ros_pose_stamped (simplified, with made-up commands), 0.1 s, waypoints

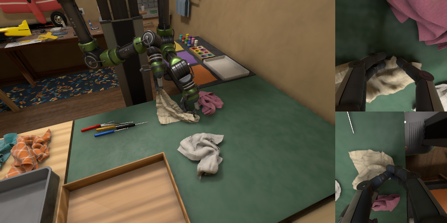R 329 94 122, 0 0 -100, -100 4 0, 0, tips 0 -4 144, 12 -2 146, -12 5 147. L 451 222 18, 1 0 -100, 88 47 0, 22, tips 0 20 146, 12 -19 147, -12 -18 146. Base. Camera 985 -63 600, -69 21 -70, 32 95 -4
right_pose: {position: {x: 0.3285, y: 0.0938, z: 0.1222}, orientation: {x: -0.695, y: 0.719, z: 0.000, w: 0.001}}
right_gripper: {position: 0.0000}
right_thumb: {thumb_x: 0.0000, thumb_y: -0.0043, thumb_z: 0.1444}
right_index: {index_x: 0.0115, index_y: -0.0021, index_z: 0.1458}
right_middle: {middle_x: -0.0115, middle_y: 0.0047, middle_z: 0.1470}
left_pose: {position: {x: 0.4507, y: 0.2217, z: 0.0179}, orientation: {x: 0.516, y: 0.856, z: 0.000, w: 0.003}}
left_gripper: {position: 0.0217}
left_thumb: {thumb_x: 0.0000, thumb_y: 0.0201, thumb_z: 0.1456}
left_index: {index_x: 0.0115, index_y: -0.0191, index_z: 0.1469}
left_middle: {middle_x: -0.0115, middle_y: -0.0184, middle_z: 0.1462}
base: {forward: 0.0000, left: 0.0000, turn_left: 0.000}

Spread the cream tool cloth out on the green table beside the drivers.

right_pose: {position: {x: 0.3282, y: 0.0938, z: 0.1228}, orientation: {x: -0.695, y: 0.719, z: 0.000, w: 0.001}}
right_thumb: {thumb_x: 0.0000, thumb_y: 0.0204, thumb_z: 0.1290}
right_index: {index_x: 0.0115, index_y: -0.0207, index_z: 0.1347}
right_middle: {middle_x: -0.0115, middle_y: -0.0177, middle_z: 0.1341}
left_pose: {position: {x: 0.4508, y: 0.2214, z: 0.0176}, orientation: {x: 0.520, y: 0.854, z: 0.001, w: 0.000}}
left_gripper: {position: 0.0113}
left_thumb: {thumb_x: 0.0000, thumb_y: 0.0151, thumb_z: 0.1456}
left_index: {index_x: 0.0115, index_y: -0.0131, index_z: 0.1469}
left_middle: {middle_x: -0.0115, middle_y: -0.0145, middle_z: 0.1472}
base: {forward: 0.0000, left: -0.0001, turn_left: 0.000}
